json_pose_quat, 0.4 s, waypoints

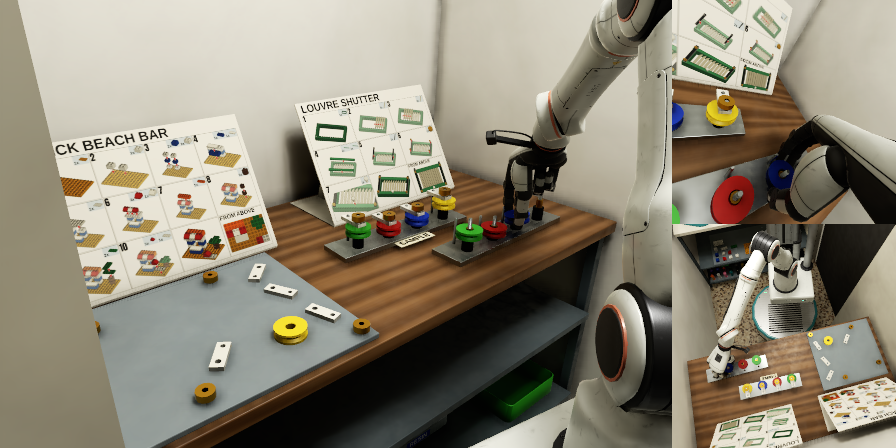R 616 -368 870, 2 0 -100, 80 -60 2, 45, tips 21 33 177, 34 99 178, 9 100 177, -15 61 79, -31 60 72. Base. Camera -155 471 1330, 81 -41 -41, -45 -89 -1
{"arm": {"position": [0.616, -0.368, 0.870], "rotation": [0.007, 0.894, 0.448, 0.010], "gripper": 0.045, "thumb": [0.021, 0.033, 0.177], "index": [0.034, 0.099, 0.178], "middle": [0.009, 0.100, 0.177], "ring": [-0.015, 0.061, 0.079], "little": [-0.031, 0.060, 0.072]}, "base": [0.000, 0.000, 0.000]}

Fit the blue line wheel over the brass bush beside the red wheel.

{"arm": {"position": [0.616, -0.368, 0.869], "gripper": 0.046, "thumb": [0.021, 0.032, 0.177], "index": [0.034, 0.100, 0.178], "middle": [0.008, 0.101, 0.178], "ring": [-0.015, 0.062, 0.079]}}
